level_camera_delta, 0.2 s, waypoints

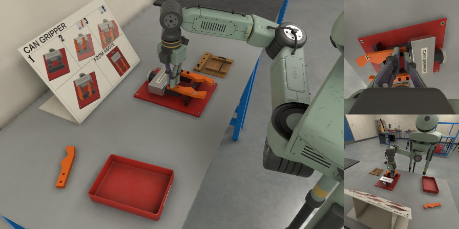R -10 630 797, 0 100 0, -79 0 61, 9. Base. Camera 712, -1 71 70, 100 2 0

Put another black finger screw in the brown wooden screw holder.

R498498502500440500498
